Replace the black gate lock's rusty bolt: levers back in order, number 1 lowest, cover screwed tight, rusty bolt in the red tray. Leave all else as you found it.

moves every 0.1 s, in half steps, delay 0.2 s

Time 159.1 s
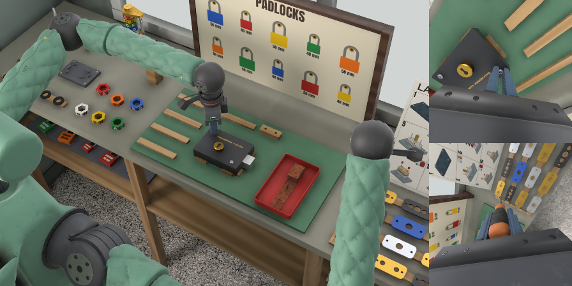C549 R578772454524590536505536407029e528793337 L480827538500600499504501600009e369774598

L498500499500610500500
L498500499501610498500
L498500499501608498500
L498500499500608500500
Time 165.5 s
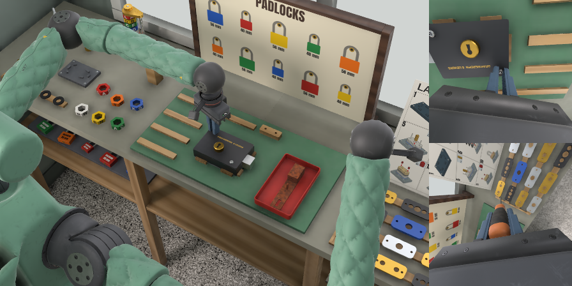C549 R578772454524590536505536407029e528793337 L480827538500600500442500582009e368772598

L497498501500610500500
L498498499501608498500
L498498499501610498500
L498498499500610500500
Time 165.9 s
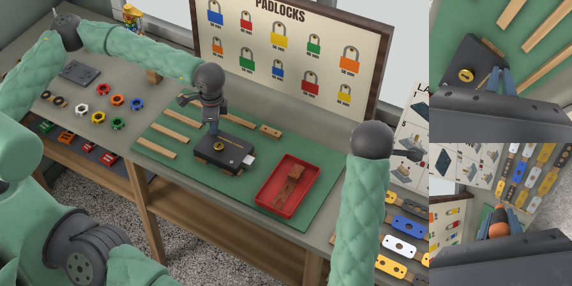C549 R578772454524590536505536407029e528793337 L480827538500600500510500599009e369775598

L498498499500610500500
L498498499500610500500
L498498499498608499500e508510497
L498498499498608499500
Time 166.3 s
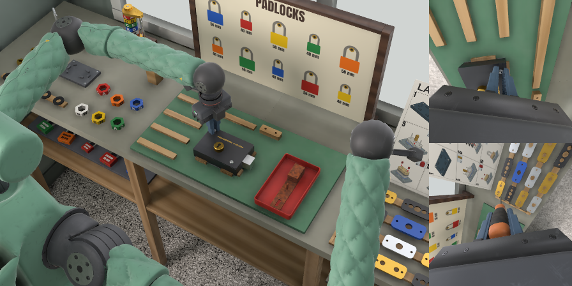C549 R578772454524590536505536407029e528793337 L480827538500600500586500551009e369777599

L498498499500608500500
L498498499501610498500
L498498499501608498500
L498498499500610500500
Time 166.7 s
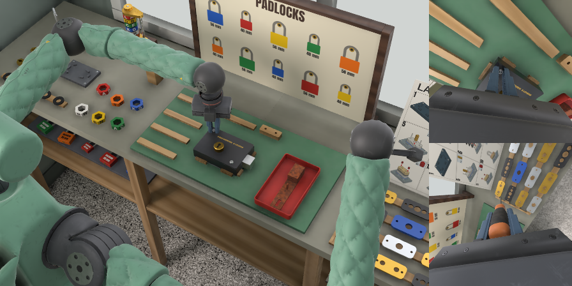C549 R578772454524590536505536407029e528793337 L480827538500600500596500474009e369779599

L498498499500610500500
L498498499500608500500
L498498499500608500500
L498498499501596498500
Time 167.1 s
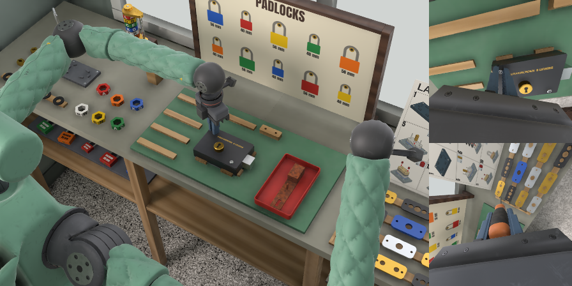C549 R578772454524590536505536407029e528793337 L480827538500600500546500411009e369781599

L498498499501580498514
L497498501500550500500
L497498501500520500500
hold
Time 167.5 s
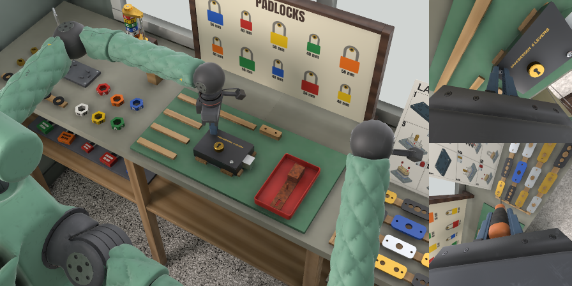C549 R578772454524590536505536407029e528792337 L480827538500600500483500402017e369782599

L496496498
L496496498500500500500
hold
hold
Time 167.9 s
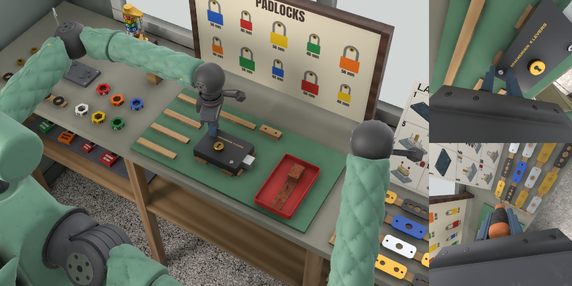C549 R578772454524590536505536407029e528793337 L480827538500600500478500402023e369783599

R482498509496496498500 L498480499
R465500519493490497500 L497458501
R443500532488482497500 L493440501500494500500
R427502543486474498500 L485436504500486500500
R414504550484470497500 L468442511500462500500e482468505
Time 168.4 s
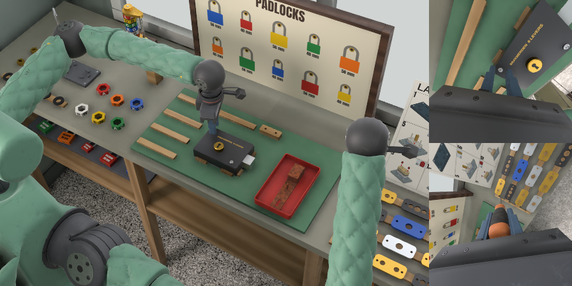C549 R575772457524591535509534406029e529791338 L480823538500600500478500402023e369780598

R409506552483468499500 L449458518500438500500e460470514
R406508553483468499500 L439474522500424500500e449484520
R409508552483468499500 L435482525500418500500e447490519
R409510552485468499500 L435490525500418500500e445494518
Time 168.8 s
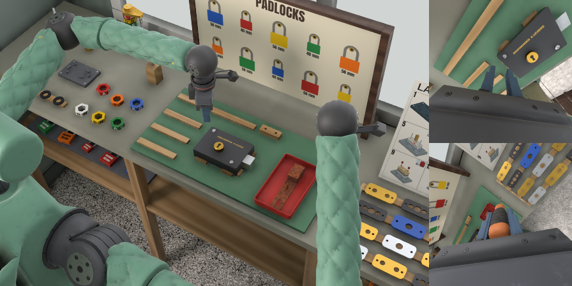C549 R558774467519594528529522407029e531783343 L474812540500600500505500400023e364773600

R411510553484468501500 L435490525500418500500e444488515
R409508552484466501500 L435488525500416500500
R409508552486466502500e517440561 L435490525500416500500
R409508552486466502500 L436490523498416499500
